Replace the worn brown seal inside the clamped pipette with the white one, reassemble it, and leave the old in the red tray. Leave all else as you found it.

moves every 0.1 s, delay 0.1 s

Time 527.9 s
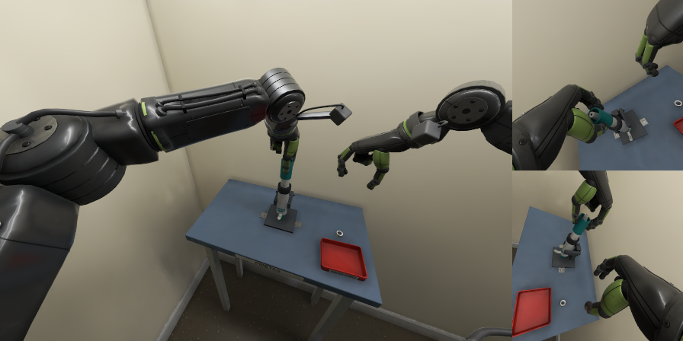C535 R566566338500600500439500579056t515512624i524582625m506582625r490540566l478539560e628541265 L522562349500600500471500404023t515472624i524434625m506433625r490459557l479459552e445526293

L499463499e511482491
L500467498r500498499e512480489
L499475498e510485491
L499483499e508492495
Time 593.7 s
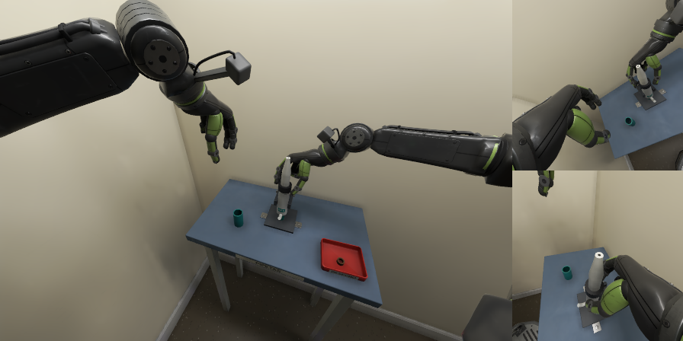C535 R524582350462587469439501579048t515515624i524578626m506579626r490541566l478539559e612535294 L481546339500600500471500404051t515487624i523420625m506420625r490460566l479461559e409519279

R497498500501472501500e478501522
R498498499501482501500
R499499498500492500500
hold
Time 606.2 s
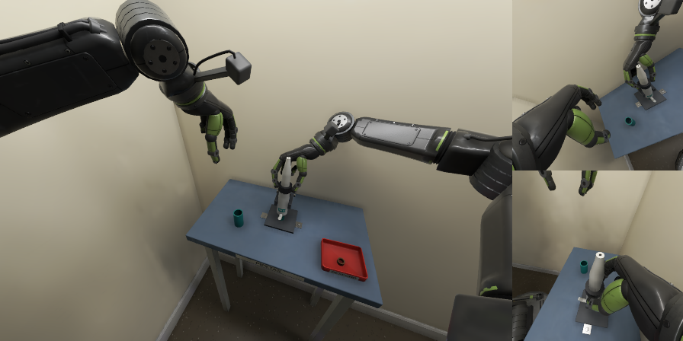C535 R524582350477587456412500547036t515521624i524572626m507572626r490540566l479539560e604537303 L481546339500600500471500404051t515487624i523420625m506420625r490460566l479461559e410519279

R500499498500506500500t502524493i499486496m500486495r500500497
R500499498500513500500t503526492i498485496m499485495l501500497
R501499498500522500500t503527491i498485496m500485495r500500497
R502499497500531500500r500500497l501501497
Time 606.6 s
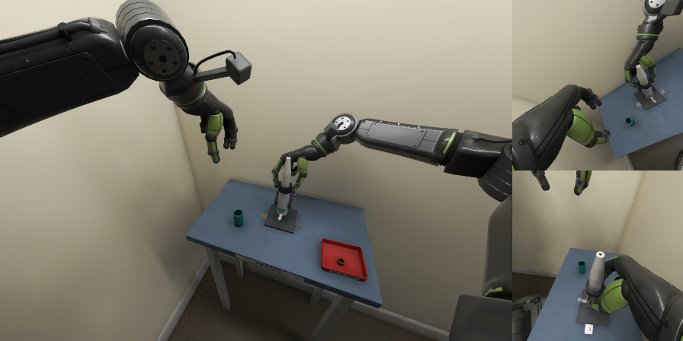C535 R524582349472587459417500556032t515524624i524571625m506571625r490540564l479539558e607537300 L482546339500600500471500404051t515487624i523420625m506420625r490460566l479461559e410519279

R502499497501535500500r500500497
R501498497501531500500t502526492r500500497l500500498
R500498497500526500500r500500497l500500498
R499498497500523500500e493466486
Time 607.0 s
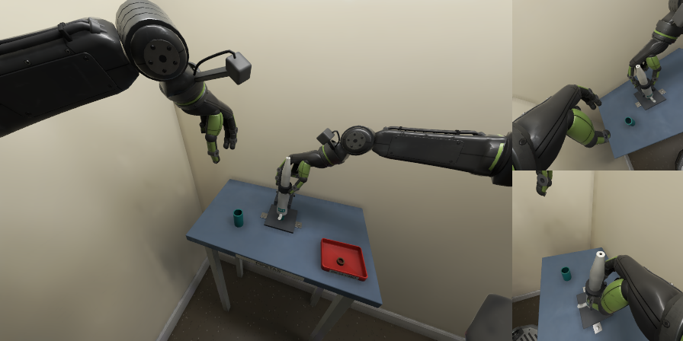C535 R524582349457587476451500587032t515524624i524571625m507571625r490540560l479540554e614532290 L481546339500600500471500404051t515487624i523420625m506420625r490460566l479461559e410519279

R499498497500522500500r500501498l500501498
R499498497500522500500
R499498496499522500500e485474493
R499498496500521500500r499501499l500501499e496495499
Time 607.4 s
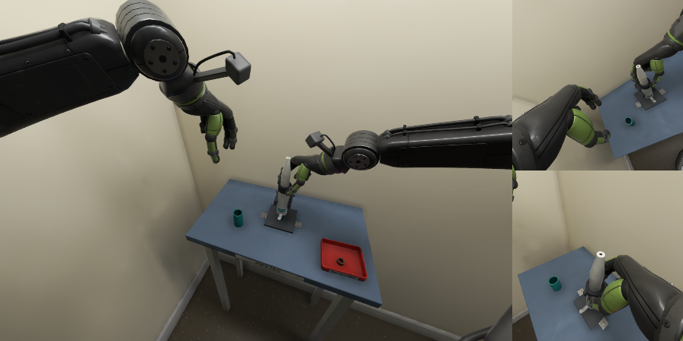C535 R524582349451587492483500599032t515523624i524570625m507570625r491541558l479541552e608515284 L481546339500600500471500404051t515487624i523420625m506420625r490460566l479461559e410519279

R499498497500521500500e501507506
R499498497500522500500e500509510
R499498496500527500500t504526492r500501499e494508516
R498498496501537500500e478499525
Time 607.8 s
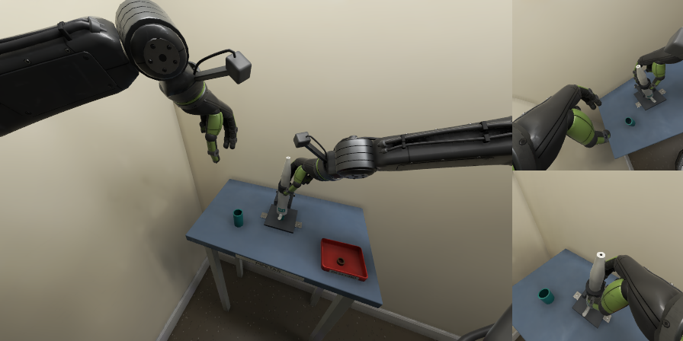C535 R524582349451587507515501599032t514524624i524571625m507571625r490541557l478542551e607515286 L481546339500600500471500404051t515487624i523420625m506420625r490460566l479461559e410519279

R497497496501541501500e465493530
R497497496501534501500e467497528
R498497497501522500500e478503521
R499497498500511500500
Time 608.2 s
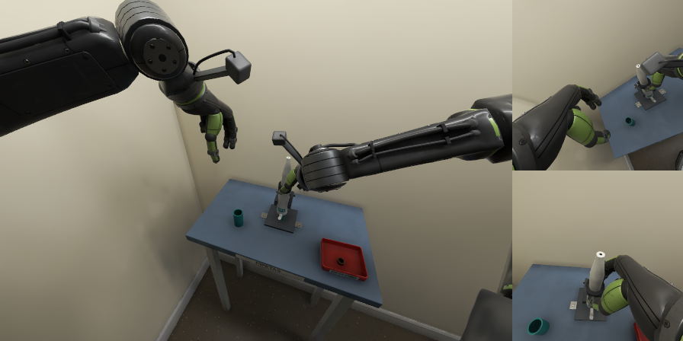C535 R524582348461587531562500578032t514524624i524571625m506571625r490542556l478542551e596514297 L481546339500600500471500404051t515487624i523420625m506420625r490460566l479461559e410519279

hold
hold
R499497499
Rt502517496i499491498m500491497
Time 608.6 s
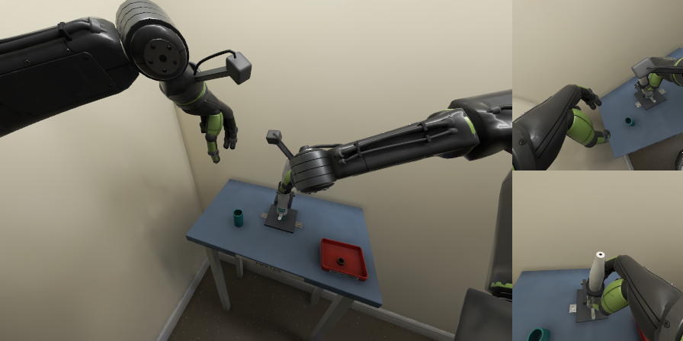C535 R524582348464587534570500572032t514524624i524571625m506571625r490542556l478542551e593515300 L482546339500600500471500404051t515487624i523420625m506420625r490460566l479461559e410519279

Rt500503500i500498500m500498500
R499497499501496500500t500498500i500502500m500502500
R500497500501488500500t500497500i500504500m500504500
R501498501500477500500t501492500i500508500m500507500r500499501l500499501
R502500501499464500500t501492500i500506500m500506500r500497503l500498504
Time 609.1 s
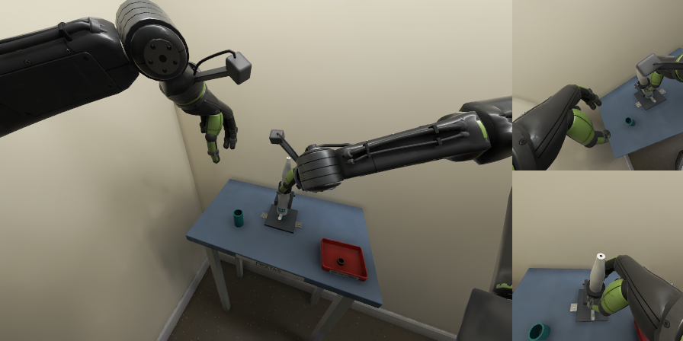C535 R524582349460587530560500580039t514520624i524574625m506574625r490542556l478542551e596517298 L482546339500600500471500404051t515487624i523420625m506420625r490460566l479461559e410519279

R502501502499458500500t501495500i500503500m500503500r500499506l500499503e541522472
R502501502500462500500t500499500r500499505l501499505e523506476
R500499501500469500500t500501500l501499504
R498499501500472500500r500500502l501499504e506501492
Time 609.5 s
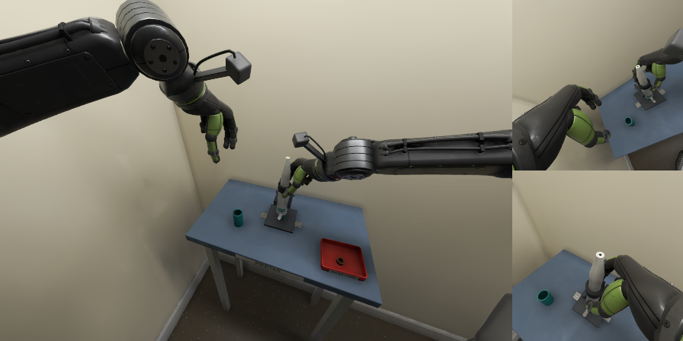C535 R524582349450587503508501600049t515514624i524578625m506578626r490540562l479540556e611524288 L481546339500600500471500404051t515487624i523420625m506420625r490460566l479461559e409519279

R499499502500473500500r500500502l500500502
R500498503501474500500r500500502l500500502
R500499502501474500500r500500502
R499500500500474499500r500500502
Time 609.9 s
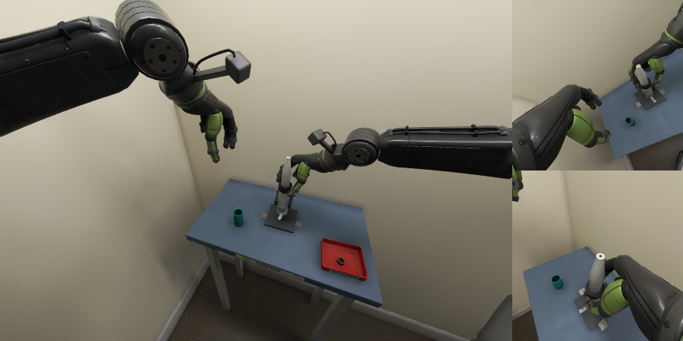C535 R524582350453587484469500595048t515515624i524578625m506578626r490540564l479539559e613526287 L481546339500600500471500404051t515487624i523420625m506420625r490460566l479461559e410519279

R498500500500471499500
R497499501500466500500
R497499501500464501500
R497499499500468501500e479504524
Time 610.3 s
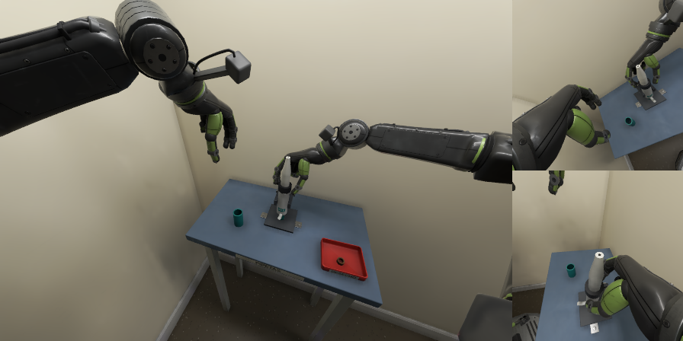C535 R524582350465587464430501571048t515515624i524578625m506578626r490540566l479539560e611535295 L481546339500600500471500404051t515487624i523420625m506420625r490460566l479461559e410519279

R497498499501476501500
R498498499501486500500
hold
R500498498500499500500
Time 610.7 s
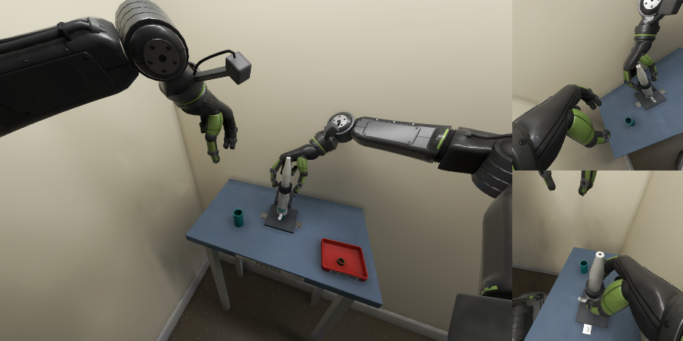C535 R524582349477587456412500547048t515515624i524578625m506578626r490540566l479539560e604536303 L481546339500600500471500404051t515487624i523420625m506420625r490460566l479461559e410519279

hold
R499499499
hold
hold
Rt500505500i500495500m500495500
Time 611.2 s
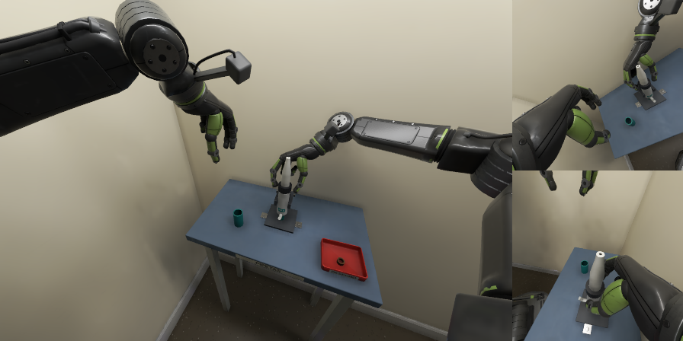C535 R523582349477587456412500547048t515515624i524578625m506578626r490540566l479539560e604536303 L481546339500600500471500404051t515487624i523420625m506420625r490460566l479461559e410519279

R499499498500501500500
Rt500505500i500495500m500495500
Rt500504500i500495500m500494500
R499499499501501499500t500504500i500495500m500495500
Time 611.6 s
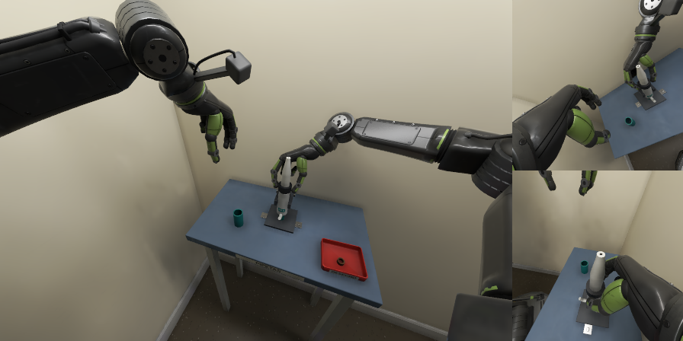C535 R523582349476586456412500547038t515520624i524573625m506573626r490540566l479539560e604536303 L481546339500600500471500404051t515487624i523420625m506420625r490460566l479461559e410519279

Rt500504500i500495500m500499500
R500499498500501500500t500505499i499498499m500497498
R500499498500502500500t501516496i499493498m500492497r500501498l500500498
R500499498500508500500t503526492i498488496m499486495r500500497l501500497
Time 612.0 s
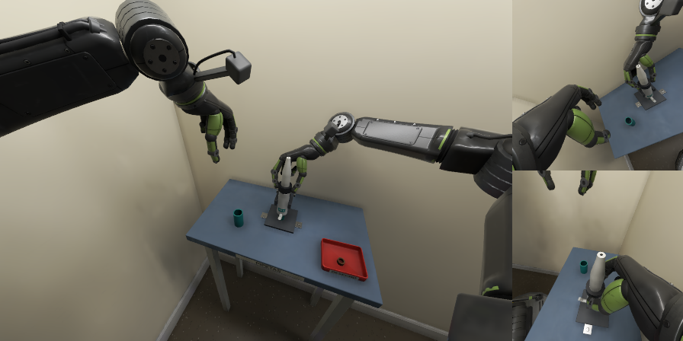C535 R523582349476587457413500549035t515521624i524571625m506572625r490540566l479539560e604536302 L481546339500600500471500404051t515487624i523420625m506420625r490460566l479461559e410519279

R501499498500516500500t503527492i498486497m499485495r500500497
R502498498500526500500t503527492i498486497m499485495r500500497l501501497
R502498498500534499500t503524493i498487497m500486495r500500497
R502498497501535500500t502523494i499488497m500487496r500500497l500500498
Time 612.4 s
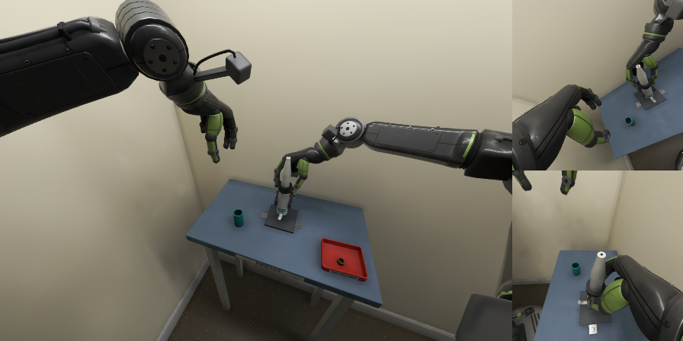C535 R524582349464587465431501572032t515523624i524570625m506571625r490540562l479540556e609534297 L482546339500600500471500404051t515487624i523420625m506420625r490460566l479461559e410519279

R501498497501529500500t503526492i498487496m499486495r500500497l500500498
R500498497500524500500t503527491m499485495l500500498e494467484
R499498497500523500500t503525493i498488497m499486496r500501497l500501498
R499498497500522500500t502519495i499491498m500490497l500501498e466440485
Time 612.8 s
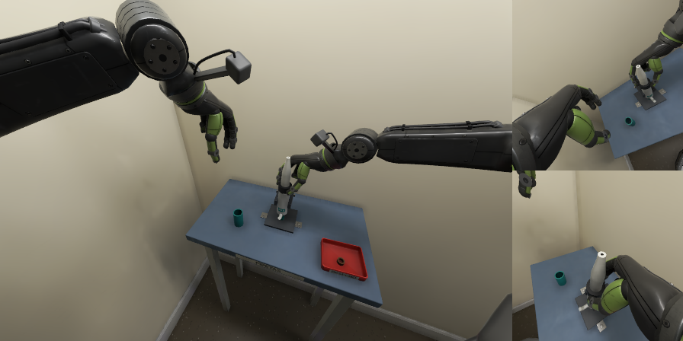C535 R523582349453587484467500594032t515523624i524569625m506570625r490540559l479540553e611523287 L481546339500600500471500404051t515487624i523420625m506420625r490460566l479461559e410519279

R500498497500519500500e455439486
R500498497499516500500r499501499l500501499e462457489
R500498497499514500500m500489496l500501499
R500498497500513500500r499501499
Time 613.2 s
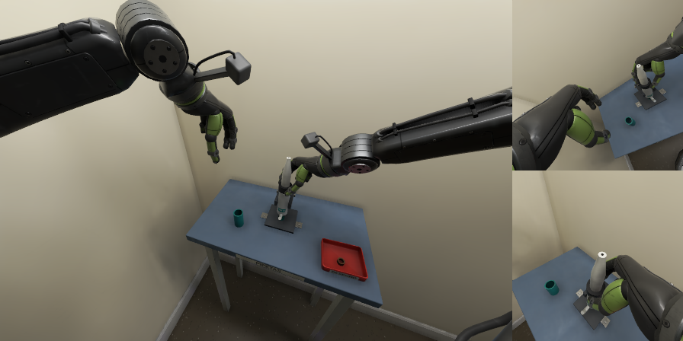C535 R524582349451587496493500600032t514523624i524570625m506571626r490541557l478541552e596501282 L481547339500600500471500404051t515487624i523420625m506420625r490460566l479461559e410519279

R500498497500513501500t504521494i499489497m500487495r500502499
R500498497500514501500t504524493i498487496m499485494
R500498497500514500500t504527492i498486496m499484494
R499497497500515500500
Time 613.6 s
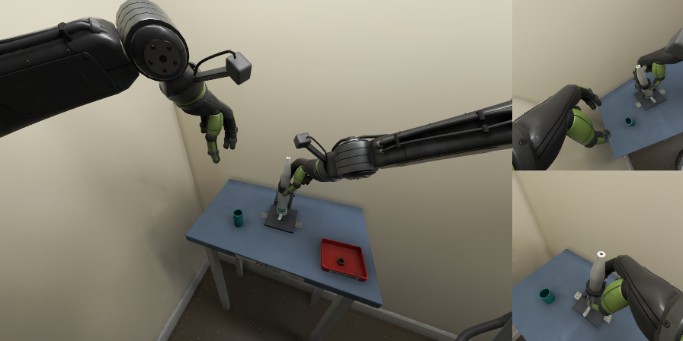C535 R523582348451587506513500599032t515523624i524570625m506571625r490543556l478542551e599504282 L482546339500600500471500404051t515487624i523420625m506420625r490460566l479461559e410519279

R499497496500526500500
R498497495500539500500e470493521
R498497496501538500500e471500526
R498497496501529500500e479506524
